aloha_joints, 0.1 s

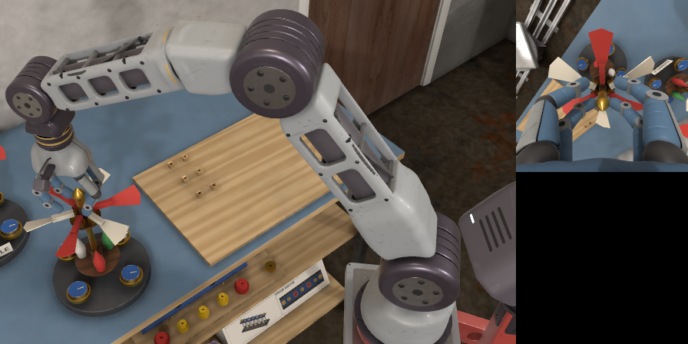R joints 7 30 83 0 67 -7, 890 -70 1057, 0 1 -100, 100 0 0, 34, tips 19 -25 146, 18 25 147, -18 18 147, -18 -18 147. Torso joints 390. Camera 484 620 1906, 8 -68 -73, -99 -12 0
[0.119, 0.518, 1.456, 0.008, 1.173, -0.119, 0.27, 0.019, -0.025, 0.146, 0.018, 0.025, 0.147, -0.018, 0.018, 0.147, -0.018, -0.018, 0.147, 0.390]

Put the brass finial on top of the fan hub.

[0.115, 0.525, 1.467, 0.007, 1.155, -0.115, 0.27, 0.019, -0.025, 0.146, 0.018, 0.025, 0.147, -0.018, 0.010, 0.144, -0.018, -0.009, 0.145, 0.390]
